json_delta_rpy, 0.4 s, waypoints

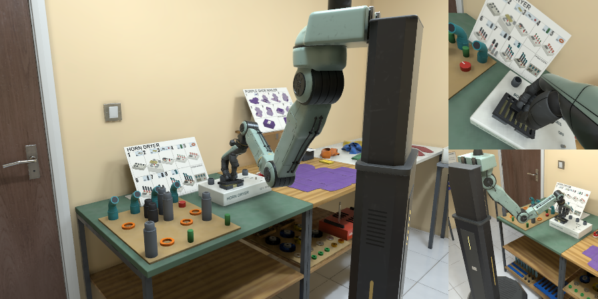R 605 -359 117, -10 9 -99, 95 -30 -12, 6, tips 19 47 149, 31 71 150, 9 72 150, -13 51 67. Base. Camera -232 968 584, 54 -82 -21, -84 -55 -2

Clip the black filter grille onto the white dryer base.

{"arm": {"position": {"x": -2.3, "y": 4.2, "z": -4.8}, "rotation": {"roll": -3.6, "pitch": 0.4, "yaw": 0.5}, "grip": 0.00, "thumb": {"thumb_x": 5.0, "thumb_y": 29.0, "thumb_z": -12.0}, "index": {"index_x": -4.0, "index_y": -16.0, "index_z": -6.0}, "middle": {"middle_x": -2.0, "middle_y": -15.9, "middle_z": -8.0}, "ring": {"ring_x": 0.0, "ring_y": 0.0, "ring_z": -0.1}}}
